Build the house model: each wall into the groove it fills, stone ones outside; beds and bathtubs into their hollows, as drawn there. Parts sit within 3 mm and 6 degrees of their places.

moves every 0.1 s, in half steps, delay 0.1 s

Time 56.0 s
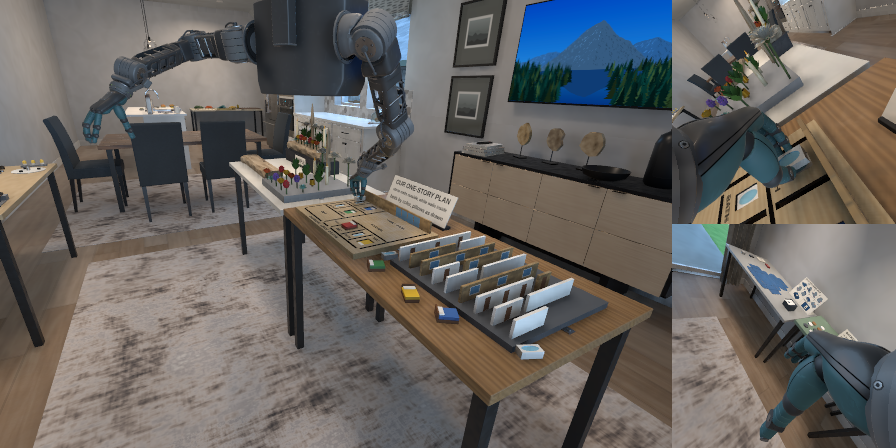C522 R326541528500600500447500415096t515488623i521606624m504606625r487607622e364466632 L533625650500600500543500410019t515472624i524438625m506438625r490457556e552534548

L498508500
L498508500500498502500
L500508500
L502512500
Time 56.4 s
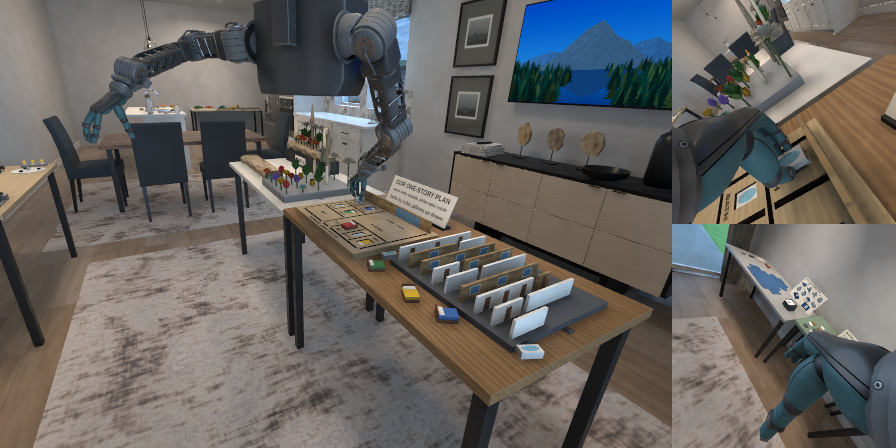C522 R326541528500600500447500415096t515488623i521606624m504606625r487607622e364466632 L532626650499600500544501410019t515472624i524438625m506438625r490457556e551534549

L500514500
L498510500
L500508500
hold
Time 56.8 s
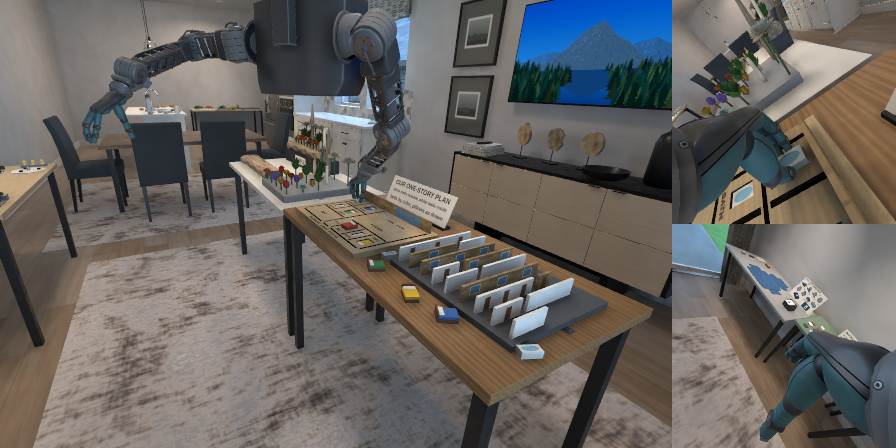C522 R326541528500600500447500415096t515488623i521606624m504606625r487607622e364466632 L532629650499600500544501410019t515472624i524439625m506438625r490457556e549533550

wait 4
Lt501492498i500503499m500504499
Lt500499500i500501500m500501500
L500502500t500502500i500498500m500498500
Lt500504500i500495500m500496500
Lt500509500i500487500m500487500r500501502
L500500500t500521500i500478500m500476500r500501505
